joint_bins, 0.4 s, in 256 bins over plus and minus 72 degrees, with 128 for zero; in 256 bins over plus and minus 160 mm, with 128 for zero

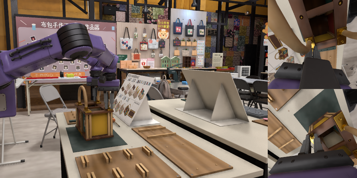R joints 117 35 64 98 -41 -93 23, 509 -133 144, 0 0 -100, -87 49 0, 15. L joints 116 23 64 91 -39 -91 -33, 514 67 144, 0 0 -100, -88 48 0, 8. Torso joints 684. Base. Camera 143 -1082 363, 46 88 -14, 89 -46 0

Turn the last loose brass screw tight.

114 132 145 128 123 116 51 40 141 120 110 128 140 143 200 62 129 128 128 128
